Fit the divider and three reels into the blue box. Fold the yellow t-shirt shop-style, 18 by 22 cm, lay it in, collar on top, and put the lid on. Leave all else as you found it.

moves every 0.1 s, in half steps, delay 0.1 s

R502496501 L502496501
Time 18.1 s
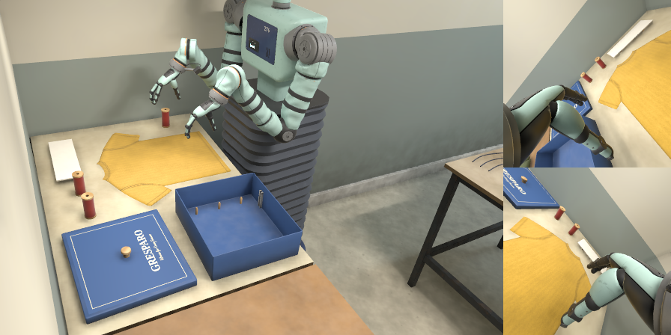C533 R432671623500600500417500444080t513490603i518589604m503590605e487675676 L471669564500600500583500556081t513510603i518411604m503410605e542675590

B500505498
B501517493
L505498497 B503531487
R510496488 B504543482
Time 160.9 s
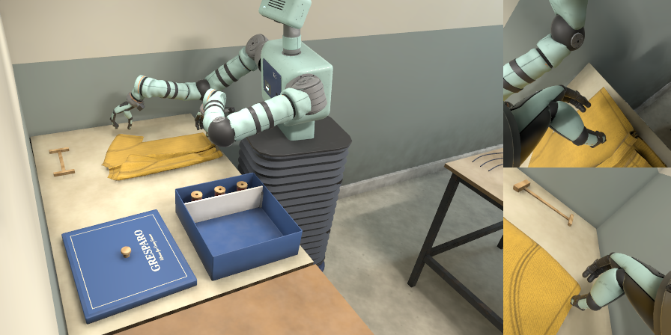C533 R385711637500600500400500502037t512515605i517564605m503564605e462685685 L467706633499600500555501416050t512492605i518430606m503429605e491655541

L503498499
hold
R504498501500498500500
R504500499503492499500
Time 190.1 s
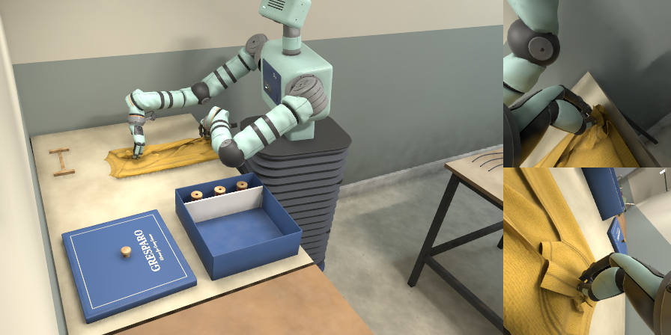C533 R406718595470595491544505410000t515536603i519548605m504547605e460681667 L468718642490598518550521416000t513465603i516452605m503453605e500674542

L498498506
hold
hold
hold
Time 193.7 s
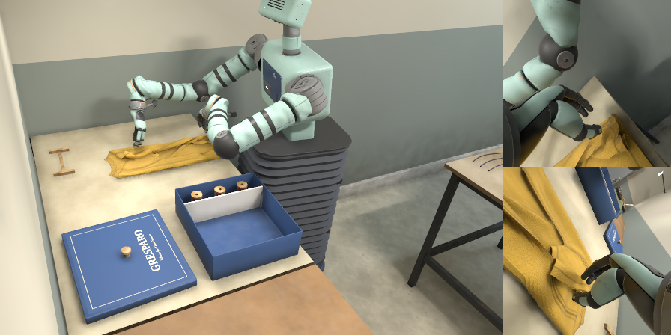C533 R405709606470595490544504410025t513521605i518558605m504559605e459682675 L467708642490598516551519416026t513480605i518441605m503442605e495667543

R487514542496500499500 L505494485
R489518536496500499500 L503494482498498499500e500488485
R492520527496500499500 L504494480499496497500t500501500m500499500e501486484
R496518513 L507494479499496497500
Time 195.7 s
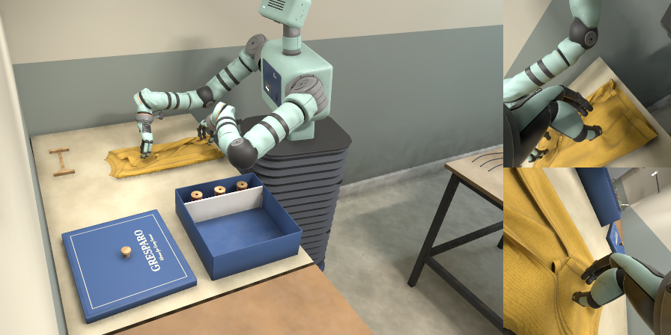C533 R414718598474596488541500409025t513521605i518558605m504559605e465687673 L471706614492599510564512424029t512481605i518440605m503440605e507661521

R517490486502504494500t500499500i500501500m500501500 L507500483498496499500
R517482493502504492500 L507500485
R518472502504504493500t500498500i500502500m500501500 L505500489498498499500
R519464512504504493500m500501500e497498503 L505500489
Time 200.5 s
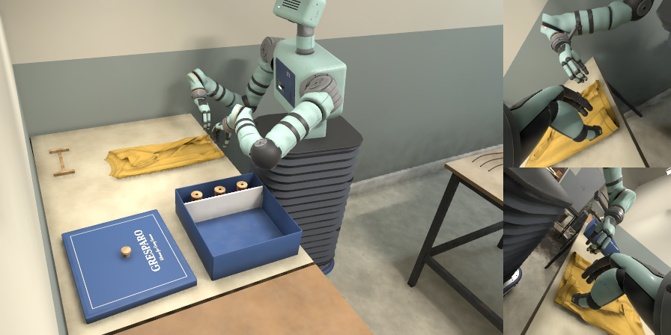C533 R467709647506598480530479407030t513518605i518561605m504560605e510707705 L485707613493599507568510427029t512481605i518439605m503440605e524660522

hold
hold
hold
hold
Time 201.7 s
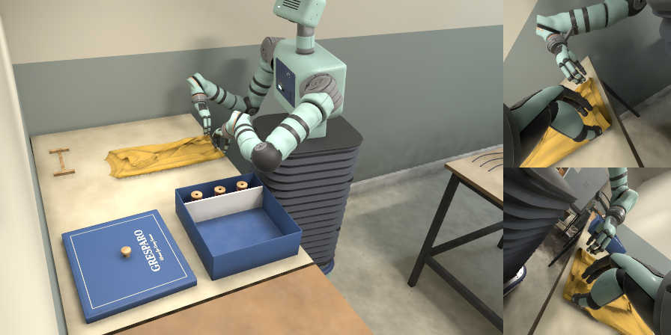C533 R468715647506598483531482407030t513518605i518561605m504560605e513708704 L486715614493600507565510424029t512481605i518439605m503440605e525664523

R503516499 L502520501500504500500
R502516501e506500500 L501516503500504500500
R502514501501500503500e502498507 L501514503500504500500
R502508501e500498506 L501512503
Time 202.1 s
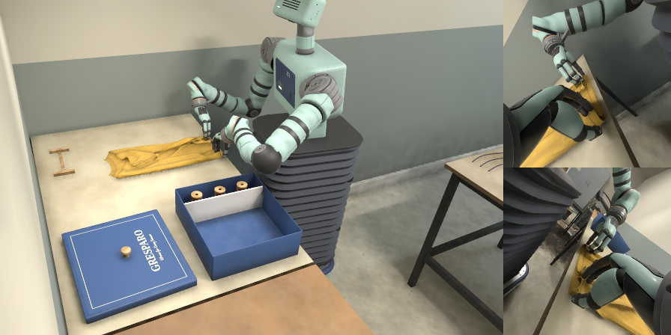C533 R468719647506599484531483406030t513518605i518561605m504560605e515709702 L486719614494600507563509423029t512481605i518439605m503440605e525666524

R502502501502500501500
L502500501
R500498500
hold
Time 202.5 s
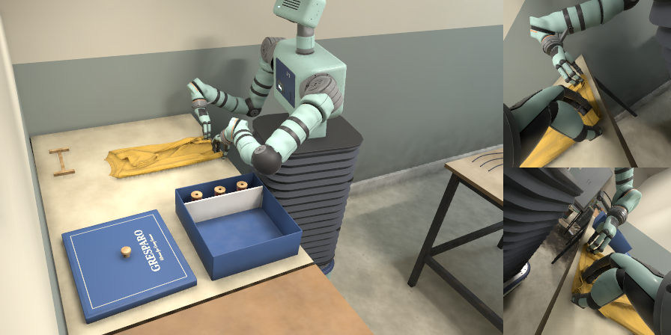C533 R468720647505599486531485406030t513518605i518561605m504560605e515709703 L486721615494600507562509422029t512481605i518439605m503440605e526667524

hold
hold
R502498501
R502500501 L502500501
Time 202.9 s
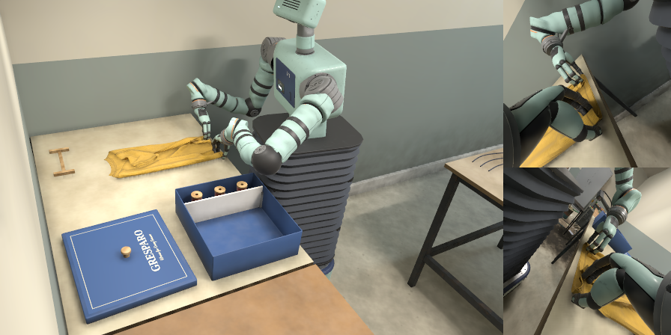C533 R468721647505599486531485406030t513518605i518561605m504560605e515709703 L486721615494600507562509422029t512481605i518439605m503440605e526667524

R503500499
hold
R502500501
L502500501m500499500
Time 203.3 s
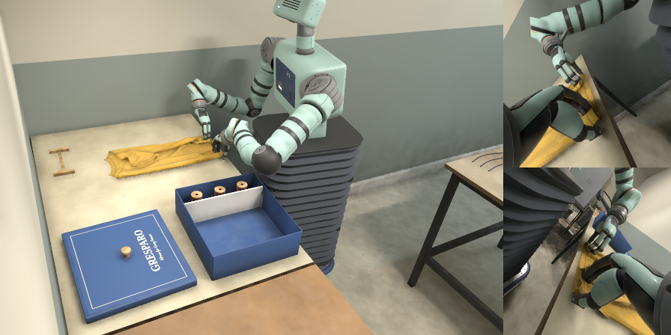C533 R468721647505599486531485406030t513518605i518561605m504560605e515709702 L486721615494600507562509422029t512481605i518439605m503440605e526667524

hold
R502500501
Lt501501500
R502502501
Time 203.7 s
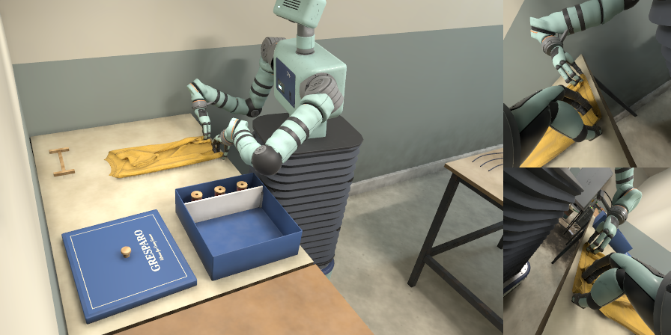C533 R468721647505599486531485406030t513518605i518561605m504560605e516709702 L486721615494600507562509422029t512481605i518439605m503439605e526667524

hold
hold
hold
Lt501502500m501499500
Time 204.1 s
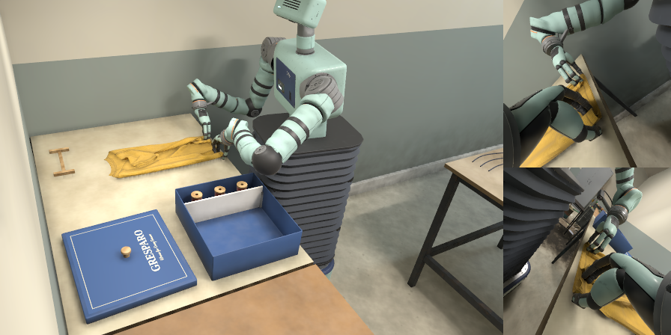C533 R468721647505599486531485406029t512518604i518561605m504560605e516709702 L486721615494600507562509422029t512481604i518439605m503439605e526667524

hold
Rt500502500 Lt501499500m500500501
R503500499t501507499i500496500m500498500 L502500501t501492499i500504500m500502500
Rt501513497i500492498m500496499 Lt501484497i499509498m500505499
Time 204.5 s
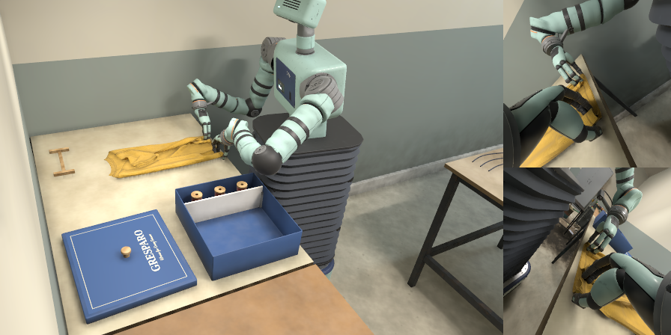C533 R468721647505599486531485406029t512519604i518560605m504560605e515709702 L486721615494600507562509422030t513482604i518440605m504439605e526667524

Rt501514497i500491498m500495499 L499500502t502480494i499513497m500507498
R502500501t500508498i500495499 Lt499505501i500498500m500500501
Rt500501500i500499500 Lt499512503i501493502
R502500501t500497501i500501501 Lt499516503i501491502m499496501
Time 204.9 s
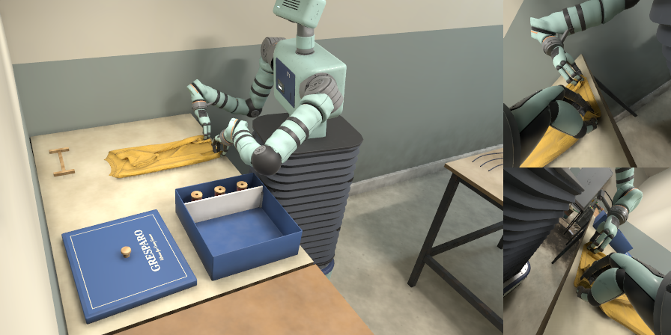C533 R468722647505599486531485406010t513531602i518553604m504556604e516709702 L485722615494600507562509422009t514468601i517448604m504444604e525667525

Rt500496502 L502500501t500507501m499497501
R500500500t500496502i500502501m500500501 L502502501i500496501m500497501
Rt500497501
R503502499m500499501
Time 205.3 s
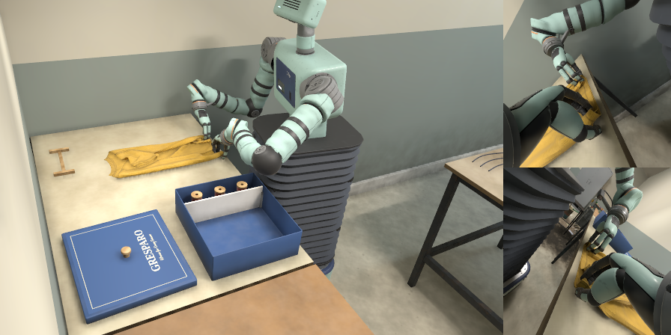C533 R468722647505599485531485406013t513529603i518554605m504556605e516709702 L486721615494600507562509422027t513480604i518439606m503441605e525667525

Li500499500m500499500
Lt500499500i500503499m500501499
Rt500496501i500501500m500501500 Lt501493499i500507498m500503499
Rt500495501i500502500m500502500 L500500500t501486497i500511498m500505499
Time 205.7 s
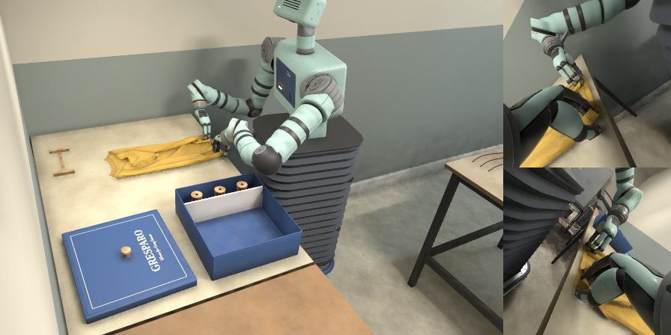C533 R468722647505599486531485406014t513528603i518555605m504555605e516709702 L486721615494600507562509422026t512480604i518440605m503441605e525667525

Rt500494501 Lt502479494i499514496m500507498
Rt499493501m500502500 L499500502t501485495
Rt499492502m500502501 Lt499511503i500493502m500498502
Rt499497501m500501500 L502500501t499510503i500495502m500497502
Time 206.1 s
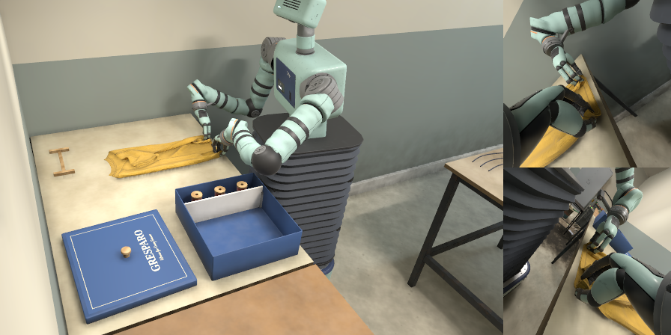C533 R468722647505599486531485406016t513527603i518556605m504556605e516709702 L485722615494600507562509422004t513465601i517450603m503447603e525667525

Rt500503500i500497500m500498500 Lt500504502i500499501m500499501
R500502500t501509498i500493499m500496499 L499502502t501496499i500503500m500501500
Rt501511497i500492498m500495499 Lt501496499i500502500
Rt501515494i499489496m500494498 Lt501494498i500503499m500501500
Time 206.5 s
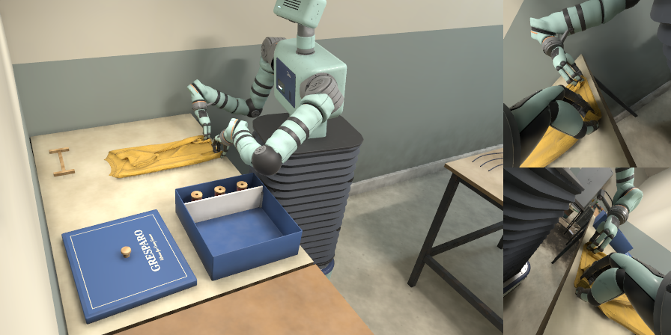C533 R468722647505599486531485406012t513529603i518554605m504555605e516709702 L485722615494600507562509422012t513472603i517448604m503446604e525667525

Rt501510496i499492497 L502500501t501493498i500504499m500502500
R502502501t501506498i500494498 L501502503
Rt501504499i500496499m500498500 Lt500496499
Rt501503499
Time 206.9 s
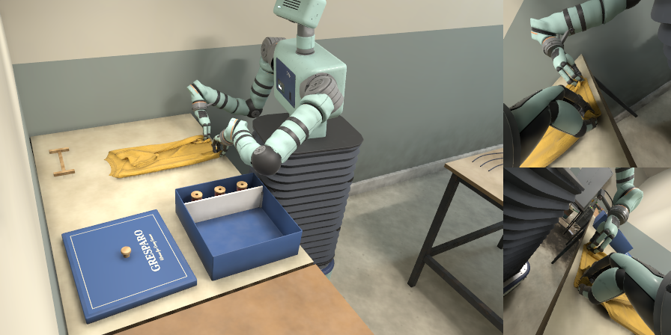C533 R468722646505599485531485406003t513536601i517550604m504552603e516709702 L485722615494600507562510422005t513467602i517451604m503448604e525668525

R502502501t501501500i500498500 Lt500499500i500501500
Rt500499501i500499500m500499501 Lt500500501m500500501
Rt500498501m500500501 Lt500502501i500499501m500499501
R502502501t501503499i500497499m500498500 Lt501497499i500502499m500501500
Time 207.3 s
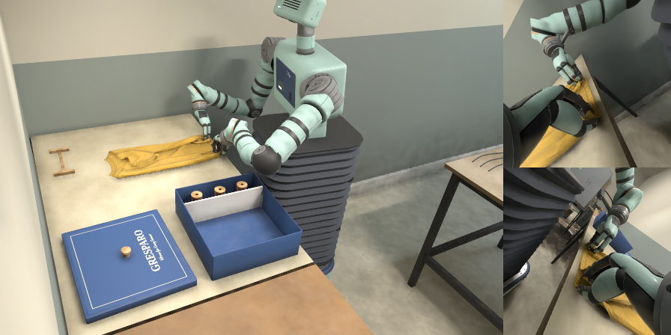C533 R468722646505599485531484406004t513534602i517550604m503551604e516709701 L485722615494600507562510422006t513468603i517451604m503448604e525668525

Rt501507498i500495499m500497500 Lt501493498i500505499m500503500
R503502499t502512495i500492497m500495499 L499502502t502487495i500508497m500505499
Rt502513495i500491497 Lt502485494i500510496m500505498
Rt502514494i499490496m500495498 L501502503t502485494i499510496m500505498
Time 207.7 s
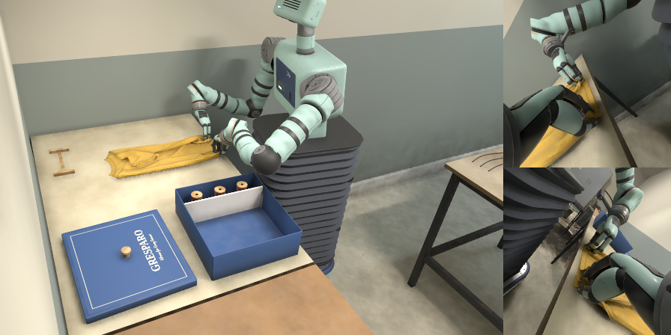C533 R468722646505599485531484406002t513535602i518549604m503550604e516710701 L485722616494600507562510422003t513466603i517452604m503450604e525668525

Li499510496
R503502499t502514494m500495499 L499502502i499511496
L499502504t502485493m501504499
hold
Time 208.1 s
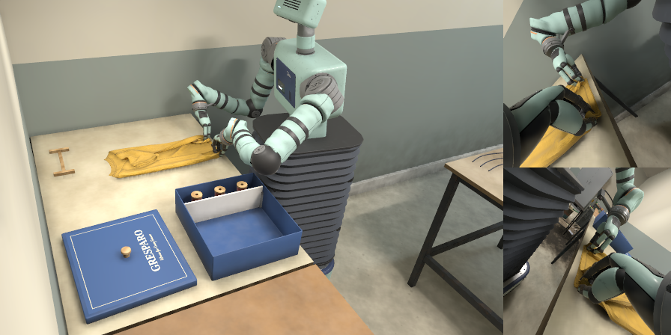C533 R468722646505599485531484406002t512535602i517549604m503550604e516710701 L485722616494600507562509422002t513466603i517452604m503451604e525668526

Ri500489497
Rm501495498 Lt502484493
Rt503515493i500489496 Lm500504498
Rm501494498
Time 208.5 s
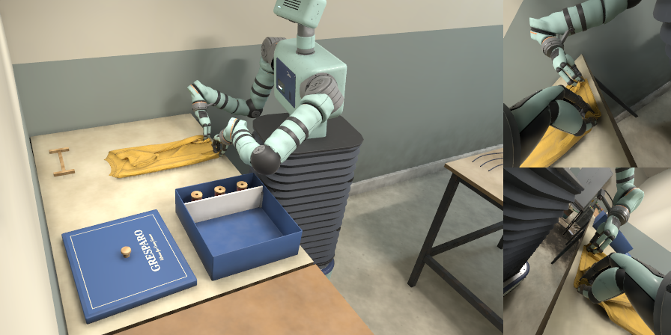C533 R468722646505599485531484406001t512535603i517548604m503549604e516710701 L485722616494600507562509422002t513466603i517452604m504452604e525668526

L502500501
hold
Li500512495
Rt502516493
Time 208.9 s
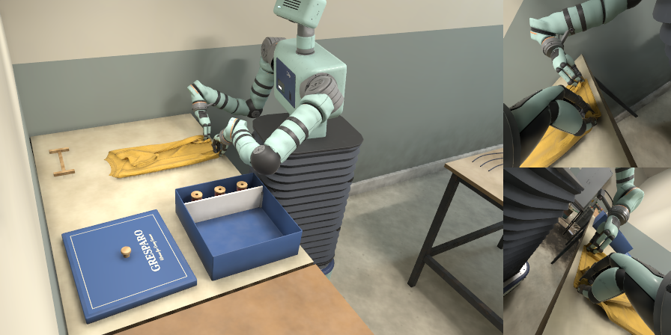C533 R468722646505599485531484406001t513535603i517548604m504549604e516710701 L485722616494600507562509422002t513466603i517452604m504452604e525668526

hold
hold
R501494503i500489496 L500494500501502498500
R501486503 L500486500
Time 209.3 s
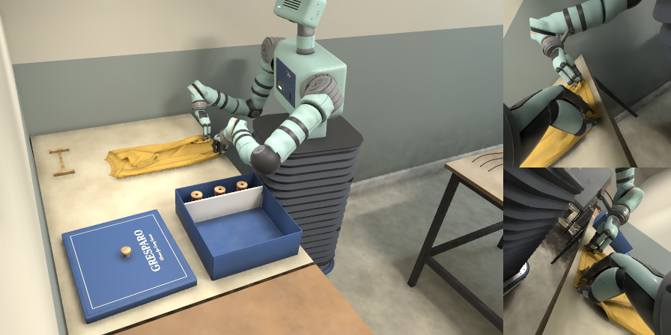C533 R468722646505599485531484406001t513535603i517548604m504549604e516710701 L485721616494600507562509422002t513466603i516452604m504452604e525668526

R498480499500502500500 L498482499
R495476496 L495478496
R491472495t502516493 L492472493
R487470494 L488470492500498500500
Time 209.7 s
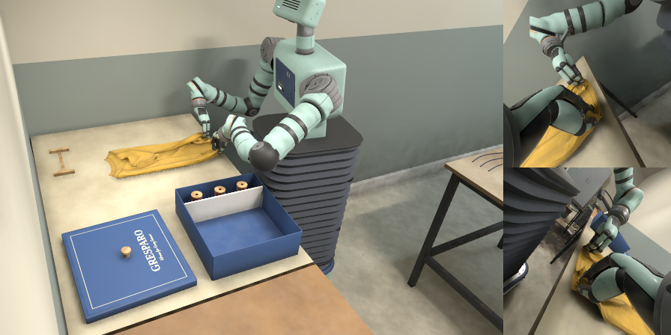C533 R467718645505599485530485406000t513535603i517548604m504548604e513709703 L483718615495600507561509421002t513466603i516452604m504452604e523664525

R481466492500502500500e465490498 L482466490
R478464489e460488494 L479462487498498499500
R475460486502502501500e454482494 L475460486
R471458485m500494498 L471458485500498500500
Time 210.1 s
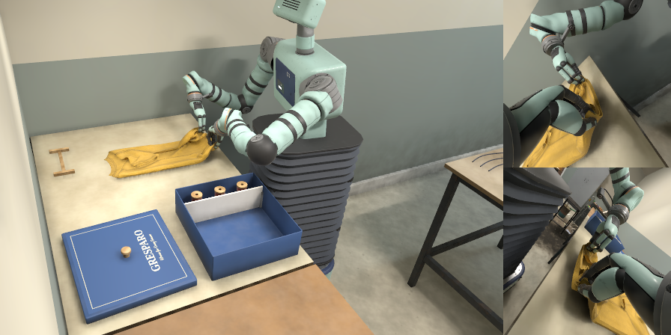C533 R463712644505599486529485406000t513535603i517548605m504548604e506706703 L480711613495600507562508422001t513466603i516452604m504452604e521658523

R470456482501502503500 L470456482500498500500
R468456482499504502500i499488495 L468456482498498499500
R466454481500504500500 L464456480498496499500
R464454480502504501500t502517493e450470480 L462456480
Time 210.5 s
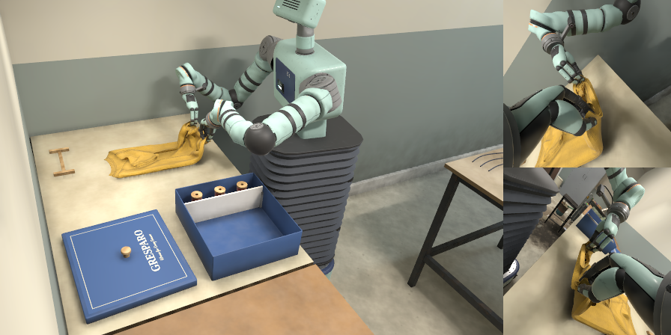C533 R455701639504599487527486405000t513535603i517548604m504547604e494701702 L471701609495600506564508423001t513466603i516452604m504452604e519648522

R462456480e451470476 L462456480500498500500
R465456479500502500500e453468477 L462456480500496500500
R465456479502504501500e457468478 L464458480
R466458481501504503500e461466477 L466460481498498499500
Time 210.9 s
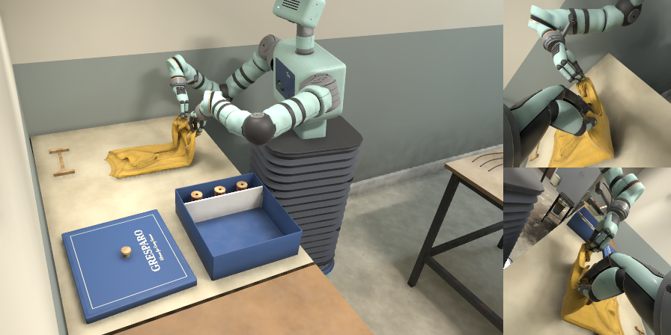C533 R446692634504599488525488404000t512536603i516548605m504548605e483694698 L462692604496600506566507425001t513466603i516452604m504452604e517640522

R468462482e467470477 L468462482498496499500
R471468485499502502500m500494497 L469466484
R477474487501504503500 L474474488
R481480488 L480480490500498500500
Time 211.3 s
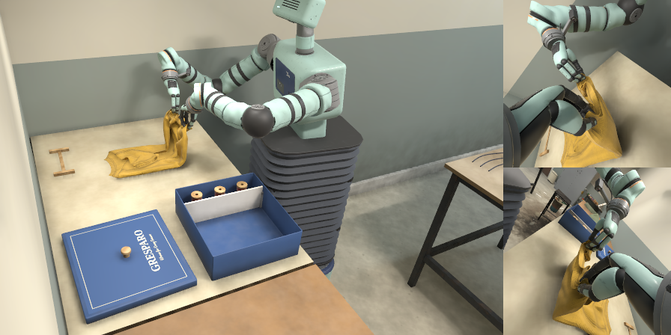C533 R438685631503599489523489403000t512536603i516548605m504548605e475686694 L455684600496600505567506426001t513466603i516452604m504452604e516634523

R486486491 L484488491
R490490493 L490492493
hold
R500496500
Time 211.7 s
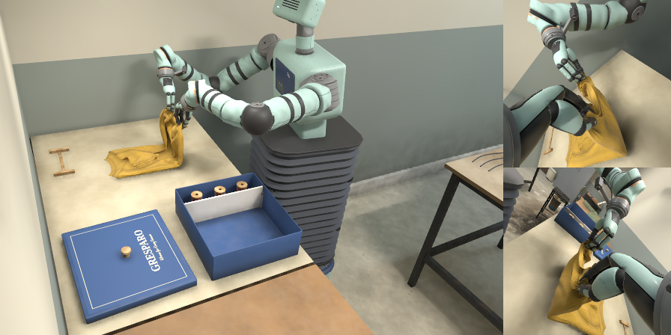C533 R435683629503599490523489403000t512536603i516548605m504548604e472683692 L451683598496600505568506427001t512466603i516452604m504452604e515633523

L502498501
hold
hold
hold
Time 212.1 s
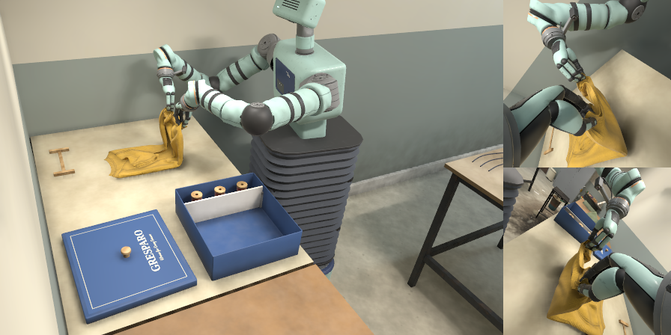C533 R435683629502599489523489403000t512536603i516548605m504548604e472683692 L451682598496600505568506427001t512466603i516452604m504452604e515633523

hold
B508501500
B522503500
B535505500
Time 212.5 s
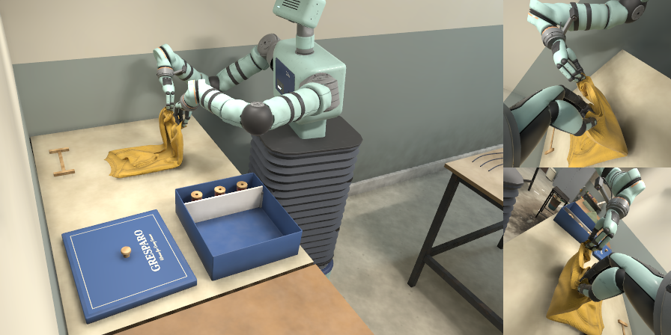C533 R434682628502599489523489403000t512536603i516548605m504548604e471683691 L450682598496600505568506427001t512466603i516452604m504452604e514633523

B542506499
B541506499
B533505500
B521503500
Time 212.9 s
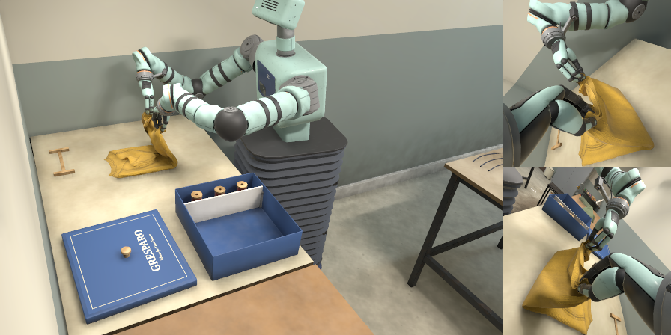C533 R415684619503599490522489403000t512536603i516548605m504548604e456683683 L431684588497600505568506427001t512466603i516452604m504452604e499633515

hold
hold
hold
hold
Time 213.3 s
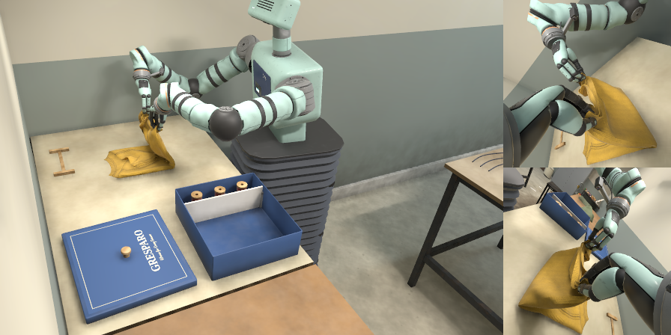C533 R414682618502599489522489403000t512536603i516548605m504548604e451683682 L431682588496600505567506426001t512466603i516452604m504452604e495632512

hold
hold
hold
hold
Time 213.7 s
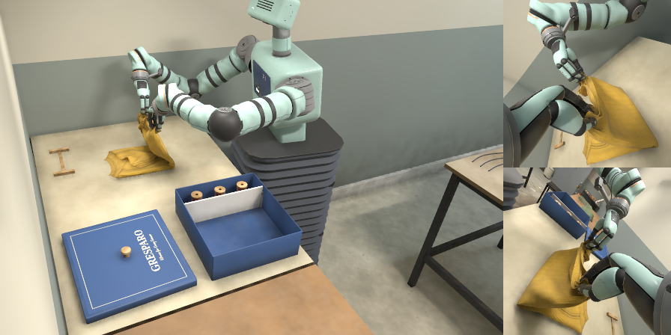C533 R413683618503599489522489403000t512536603i516548605m504548604e451683681 L430683587497600505568506427001t512466603i516452604m504452604e494633512

hold
hold
hold
R493502496 L493502496499498502500
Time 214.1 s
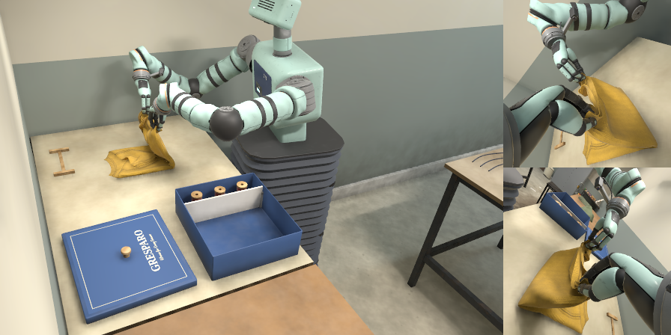C533 R414683618502599489522489403000t512536603i516548605m504548604e451683681 L430682588496600505568506427001t512466603i516452604m504452604e494633512

R486504491499502502500 L486506491499496504500
R481510488501504503500 L481510488
R477516487501504503500 L477516487497496501500
R473522485501504504500 L473522485497496503500
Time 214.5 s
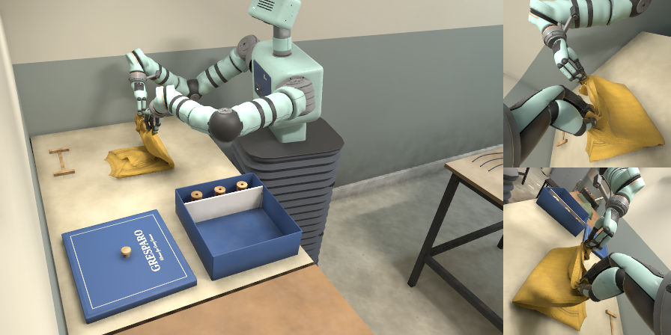C533 R410685616501599490521490403000t512536603i516548605m504548604e451683678 L426685585495600504569507428001t512466603i516452604m504452604e494634513

R472524483501504504500 L471526485497496503500
R470526482501504504500 L470528482497496503500
R468530482500504506500e506500460 L468532482499496504500
R468532482500504506500 L468532482499496504500
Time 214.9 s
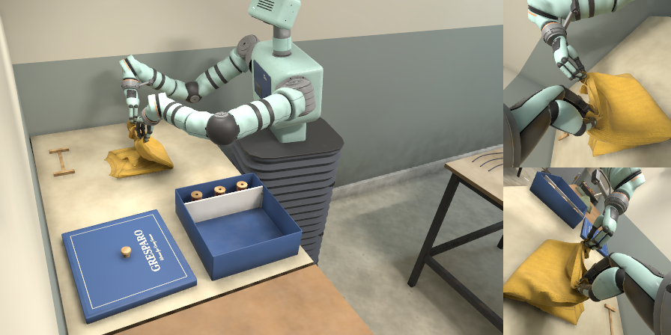C533 R402692612499600490518491402000t512536603i516548605m504548604e451683672 L419692582493600502571506430001t512466603i516452604m504452604e492638515

R468534482501504504500 L468532482497496503500
R469534484501506504500 L470534482497496503500
R472532483500506506500 L469532484497494503500
R472530483500504506500 L471532485
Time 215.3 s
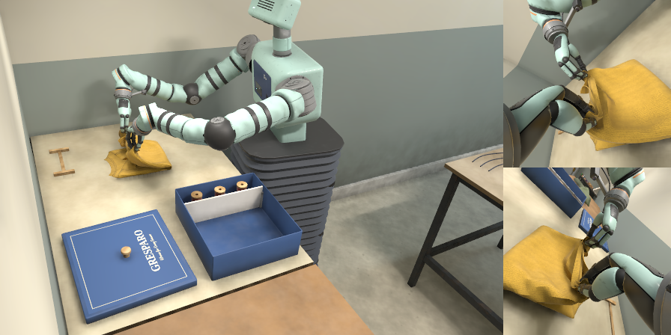C533 R396699608497600491516491402000t512536603i516548605m504548604e452682666 L412699578491600500573507432001t512466603i516452604m504452604e490644518

R473530485501504504500 L474530483499496504500
R475528486501504504500 L475528486499496504500
R479526487501504504500e487480496 L478526489497496503500
R480522490499504504500e486480498 L481522488
